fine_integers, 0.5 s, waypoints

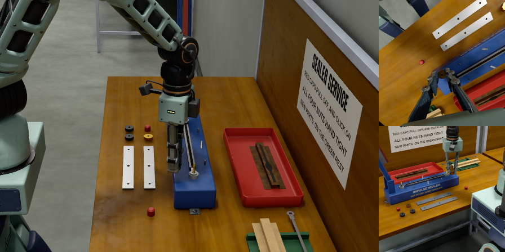R 415 63 110, 1 -1 -100, 31 95 0, 23. Base. Camera 324 -1057 806, 9 88 -47, 100 -9 4
41543,6252,10993,4951,30961,-77,2296,0,0,0

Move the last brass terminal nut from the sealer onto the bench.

36595,5659,7487,9023,30091,-87,19,-15,-32,2
